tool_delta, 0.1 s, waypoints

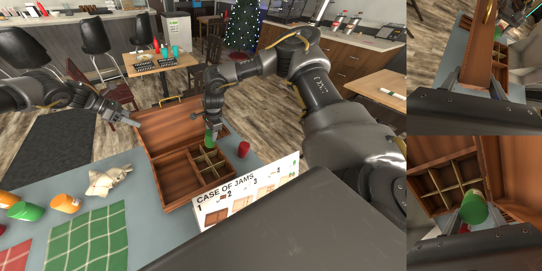R 40 509 454, 0 100 -1, -40 1 92, 56. L -287 400 435, 69 71 14, 43 -24 -87, 58. Base. Head -26 49. Camera 673, 0 75 66, 100 0 0

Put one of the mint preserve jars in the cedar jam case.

R507504506499500496490 L500501500501500501500 B500500500 E502499
